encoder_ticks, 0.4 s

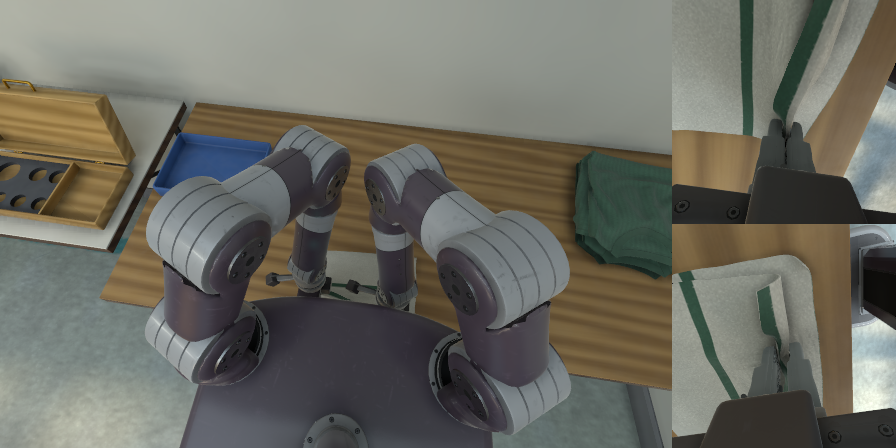R joints -35 38 59 104 0 -21 126, 212 -83 29, 0 0 -100, -100 2 0, 12. L joints -28 30 66 99 0 -16 -64, 234 99 36, 0 0 -100, -100 2 0, 6. Torso joints 822. Base. Head 8 62. Camera 5 9 878, 46 7 -88, 14 -99 0
1651,2475,2722,3237,2049,1808,3479,12,1735,2391,2804,3176,2050,1865,1325,6,822,0,0,2048,2140,2753

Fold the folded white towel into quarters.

1649,2471,2722,3241,2049,1807,3481,6,1736,2390,2802,3177,2050,1866,1324,5,821,0,0,2048,2140,2753
